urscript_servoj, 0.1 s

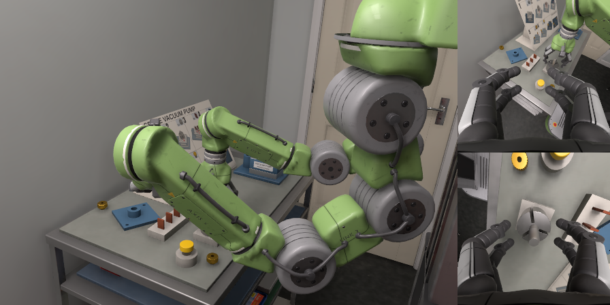R joints -20 -12 65 58 58 -145 59, 473 -54 102, -1 0 -100, 95 32 0, 74, tips 18 -45 146, 18 45 147, -18 45 147, -18 -45 147. L joints 34 -22 64 91 130 -152 104, 457 202 301, 43 -71 -55, -84 -54 5, 43, tips 18 30 146, 18 -30 147, -18 -30 147, -18 30 147. Torso joints 769. Base. Camera 25 784 644, 41 -84 -36, -89 -46 5
servoj([-0.3458, -0.2144, 1.1365, 1.0178, 1.0130, -2.5277, 1.0257]) # right
rq_move(106) # right
set_thumb([0.018, -0.045, 0.146]) # right
set_index([0.018, 0.045, 0.147]) # right
set_middle([-0.018, 0.045, 0.147]) # right
set_ring([-0.018, -0.045, 0.147]) # right
servoj([0.5994, -0.3800, 1.1161, 1.5897, 2.2658, -2.6607, 1.8157]) # left
rq_move(167) # left
set_thumb([0.018, 0.030, 0.146]) # left
set_index([0.018, -0.030, 0.147]) # left
set_middle([-0.018, -0.030, 0.147]) # left
set_ring([-0.018, 0.030, 0.147]) # left
set_torso([0.769])
set_base([0.000, 0.000, 0.0000])

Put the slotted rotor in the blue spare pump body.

servoj([-0.3445, -0.2070, 1.0790, 1.0425, 0.9676, -2.4712, 0.9802]) # right
rq_move(128) # right
set_thumb([0.018, -0.037, 0.146]) # right
set_index([0.018, 0.037, 0.147]) # right
set_middle([-0.018, 0.037, 0.147]) # right
set_ring([-0.018, -0.037, 0.147]) # right
